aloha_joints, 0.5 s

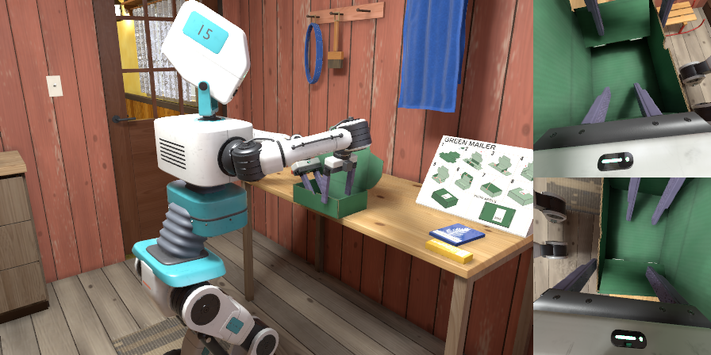R joints 102 28 -108 81 -73 71 -39, 544 -118 828, 5 16 -99, 100 -5 4, 116. L joints 83 20 -94 57 -60 62 -65, 586 10 779, -1 -59 -81, -100 3 0, 55. Torso joints 251. Base. Camera -591 -1115 1357, 60 75 -29, 78 -63 -1
[1.443, 0.346, -1.643, 0.997, -1.040, 1.078, -1.134, 0.43, 1.787, 0.493, -1.891, 1.409, -1.274, 1.243, -0.676, 0.91, 0.251, 0.000, 0.000, 0.000]

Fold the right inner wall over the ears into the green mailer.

[1.421, 0.331, -1.658, 0.979, -1.052, 1.082, -1.155, 0.43, 1.747, 0.306, -2.008, 1.258, -1.305, 1.308, -0.638, 0.91, 0.249, 0.000, 0.000, 0.000]
